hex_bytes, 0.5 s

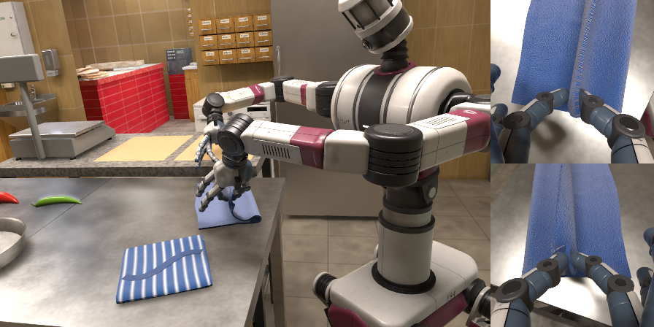R -114 404 1241, 10 64 -76, -99 -3 -15, 0, tips 0 -12 146, 23 77 145, 0 4 148, -23 77 145. L -72 410 947, -17 84 52, 97 4 25, 0, tips 0 8 146, 23 -77 145, 0 -10 148, -23 -77 145. Camera 446, -3 32 95, 100 8 0

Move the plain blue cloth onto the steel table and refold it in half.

7568C98A27CE7947BEFFF8008008008008008008008008008008008007837078B4864808831FFF800800800800800800800800800800800800
